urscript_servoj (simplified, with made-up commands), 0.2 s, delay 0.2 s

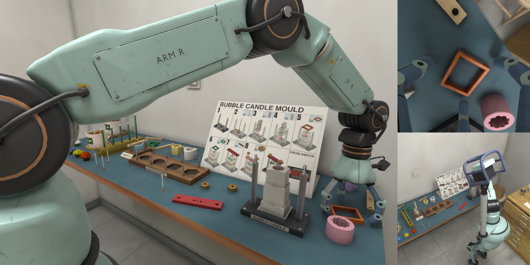R joints 41 57 64 6 53 130, 463 -426 824, 0 0 -100, -100 -9 0, 96, tips 0 -57 147, 49 28 147, -47 27 147. Torso joints 271. Base. Camera -156 -291 1174, 87 41 -26, 42 -91 -2
servoj([0.7139, 0.9875, 1.1238, 0.1112, 0.9253, 2.2746])
rq_move(82)
set_thumb([0.000, -0.057, 0.147])
set_index([0.049, 0.028, 0.147])
set_middle([-0.047, 0.027, 0.147])
set_torso([0.271])
set_base([0.000, 0.000, 0.0000])

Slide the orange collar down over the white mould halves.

servoj([0.7126, 1.0072, 1.1181, 0.1125, 0.9088, 2.2741])
rq_move(103)
set_thumb([0.000, -0.053, 0.147])
set_index([0.043, 0.025, 0.147])
set_middle([-0.042, 0.025, 0.147])
